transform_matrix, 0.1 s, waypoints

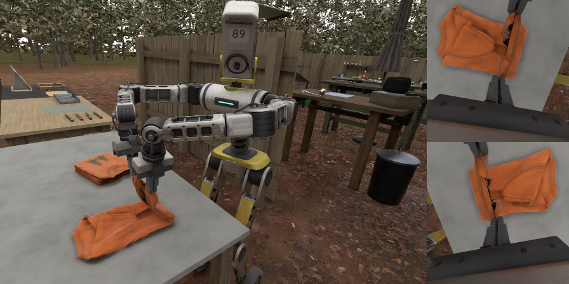R 480 -131 937, 4 17 -98, 97 -25 0, 3. L 514 2 937, -5 -17 -99, -97 25 0, 3. Base. Camera 931 517 1347, -77 -53 -35, -59 81 6
right matrix: 0.243 0.969 0.040 0.480 0.954 -0.247 0.169 -0.131 0.173 -0.003 -0.985 0.937; gripper: 0.003
left matrix: -0.245 -0.968 -0.047 0.514 -0.954 0.250 -0.165 0.002 0.172 0.005 -0.985 0.937; gripper: 0.003
base: 0.000 0.000 0.000

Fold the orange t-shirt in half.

right matrix: 0.244 0.969 0.042 0.482 0.954 -0.248 0.168 -0.133 0.174 -0.001 -0.985 0.937; gripper: 0.001
left matrix: -0.246 -0.969 -0.033 0.516 -0.953 0.248 -0.173 0.002 0.176 -0.011 -0.984 0.937; gripper: 0.002
